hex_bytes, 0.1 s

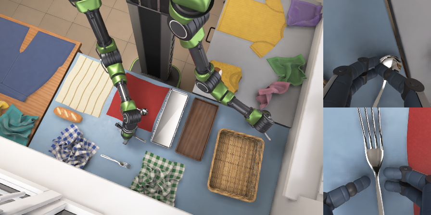R -174 1267 134, 0 100 -1, 45 1 89, 19, tips 0 -19 129, 12 18 130, -12 18 130. L 563 1240 210, 0 100 0, 73 0 69, 0, tips 0 5 144, 12 -4 146, -12 -5 146. Base. Camera 1268, 1 97 23, 100 -1 0

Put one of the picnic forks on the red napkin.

7FF7FF807800800800EB8800800800800800800800800800800800800800800800FFF800800800800800800800800800800800800
